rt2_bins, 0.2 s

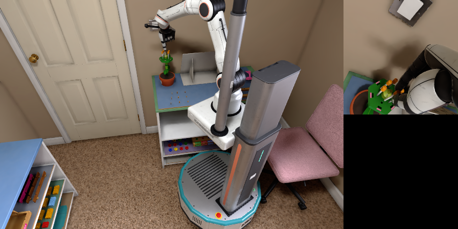R 740 -2 1089, 2 -1 -100, 78 -62 2, 0, tips 19 53 177, 23 81 179, 9 64 91, -15 60 82, -31 58 74. Base. Camera -574 730 1766, 64 -37 -67, -53 -85 -4

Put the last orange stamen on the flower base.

0 127 129 125 128 128 128 255 128 128 128 128 128 128 128 128 128 128 128 128 128 128 128 128 128 128
